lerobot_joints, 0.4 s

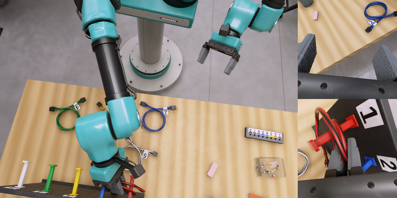R joints -25 73 35 -15 33 121, 916 128 219, 63 40 -67, 77 -21 60, 6. L joints 33 12 139 126 39 -21, 461 333 188, 87 -22 -45, -40 -83 -38, 94. Camera 861 198 868, -31 -7 -95, -24 97 0
{"right_j1.pos": -25.4, "right_j2.pos": 72.9, "right_j3.pos": 35.4, "right_j4.pos": -14.6, "right_j5.pos": 33.3, "right_j6.pos": 121.3, "right_grip.pos": 7, "left_j1.pos": 33.1, "left_j2.pos": 12.3, "left_j3.pos": 138.7, "left_j4.pos": 125.8, "left_j5.pos": 39.3, "left_j6.pos": -20.6, "left_grip.pos": 100}

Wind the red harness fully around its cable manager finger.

{"right_j1.pos": -25.3, "right_j2.pos": 73.2, "right_j3.pos": 35.1, "right_j4.pos": -14.5, "right_j5.pos": 33.3, "right_j6.pos": 121.2, "right_grip.pos": 5, "left_j1.pos": 33.1, "left_j2.pos": 12.3, "left_j3.pos": 138.7, "left_j4.pos": 125.7, "left_j5.pos": 39.3, "left_j6.pos": -20.6, "left_grip.pos": 100}
